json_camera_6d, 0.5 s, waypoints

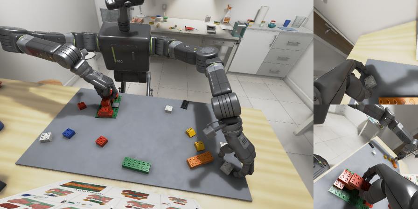R -234 -41 687, -5 74 67, 100 3 5, 27, tips 16 26 124, 24 68 126, 6 68 125, -10 43 56, -22 42 51. L 252 210 506, -6 73 68, -66 -54 52, 44, tips 15 -17 124, 23 -76 125, 6 -76 125, -10 -40 66, -21 -39 60. Base. Camera 525, 5 -74 -68
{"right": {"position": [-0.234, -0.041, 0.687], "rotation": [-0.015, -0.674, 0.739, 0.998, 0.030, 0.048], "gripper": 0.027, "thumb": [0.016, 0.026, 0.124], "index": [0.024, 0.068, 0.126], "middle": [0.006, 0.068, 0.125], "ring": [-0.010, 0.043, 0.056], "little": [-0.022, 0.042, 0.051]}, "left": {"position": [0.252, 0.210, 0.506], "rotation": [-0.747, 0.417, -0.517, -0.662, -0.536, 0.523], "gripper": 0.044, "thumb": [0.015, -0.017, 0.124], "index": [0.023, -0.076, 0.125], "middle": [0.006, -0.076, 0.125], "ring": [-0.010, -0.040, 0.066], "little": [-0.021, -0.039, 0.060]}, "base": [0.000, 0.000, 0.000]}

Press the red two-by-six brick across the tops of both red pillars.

{"right": {"position": [-0.235, -0.030, 0.698], "rotation": [-0.015, -0.673, 0.739, 0.998, 0.030, 0.047], "gripper": 0.010, "thumb": [0.021, 0.069, 0.104], "index": [0.021, 0.046, 0.118], "middle": [0.005, 0.046, 0.115], "ring": [-0.011, 0.043, 0.057], "little": [-0.021, 0.041, 0.051]}, "left": {"position": [0.252, 0.219, 0.515], "rotation": [-0.747, 0.418, -0.517, -0.662, -0.536, 0.523], "gripper": 0.027, "thumb": [0.015, -0.025, 0.124], "index": [0.024, -0.067, 0.125], "middle": [0.006, -0.066, 0.125], "ring": [-0.010, -0.040, 0.066], "little": [-0.021, -0.039, 0.060]}, "base": [0.000, 0.000, 0.000]}
